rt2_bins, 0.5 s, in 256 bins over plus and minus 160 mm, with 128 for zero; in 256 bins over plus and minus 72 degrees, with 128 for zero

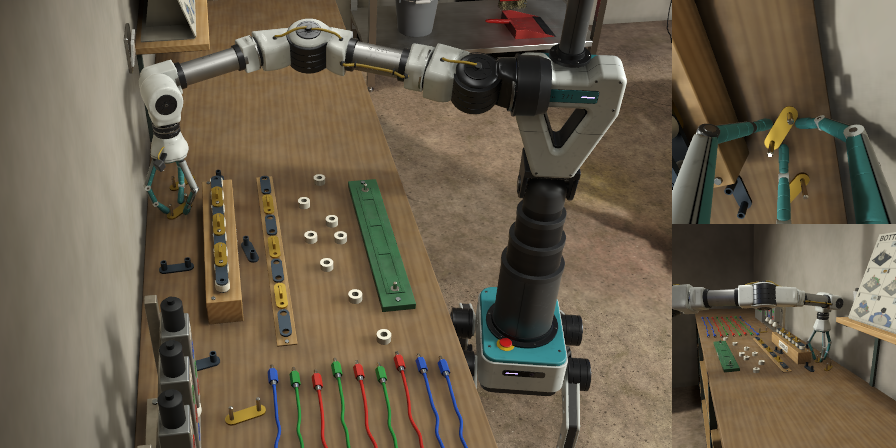R 182 -879 12, 0 0 -100, -50 -87 0, 38, tips 0 -25 199, 22 13 200, -22 13 200. Base. Camera 1722 -352 1185, -79 -8 -61, -10 100 0

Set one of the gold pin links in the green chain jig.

0 128 128 127 128 128 128 219 128 132 128 122 124 128 134 124 128 128 128 128
